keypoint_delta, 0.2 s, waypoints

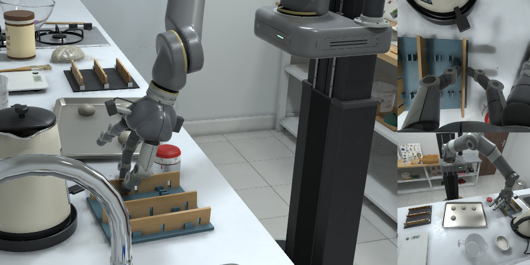R -118 595 1205, -35 94 -6, -36 -7 93, 6, tips 0 -16 176, 30 125 157, 0 14 178, -30 125 157. Camera 643, 2 38 93, 100 -4 0

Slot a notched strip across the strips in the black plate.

R500500500498500505502501494t500503500i500500500m500489496r500500500
